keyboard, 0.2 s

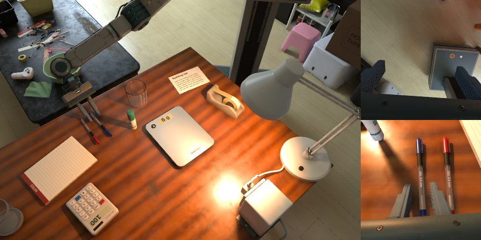R -330 865 622, 50 68 -53, -73 0 -69, 28. L 715 562 678, 0 100 0, -99 0 12, 110. Camera 1641, 0 82 57, 100 0 0

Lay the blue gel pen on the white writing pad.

R> x28
